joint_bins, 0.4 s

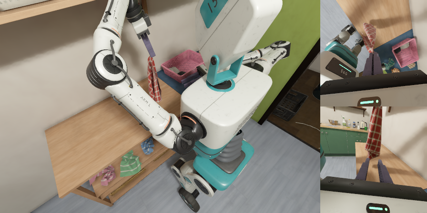R joints 82 95 -105 142 -13 19 -99, 339 -113 187, 36 91 -21, 93 -37 0, 30. L joints 145 20 -108 69 150 -101 118, 399 58 438, -5 -27 -96, 90 -42 7, 2. Torso joints 301. Base. Camera -118 419 773, 54 -38 -75, -66 -75 -9

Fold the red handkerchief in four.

128 128 128 128 128 128 128 61 128 128 128 128 128 128 128 10 128 128 128 128
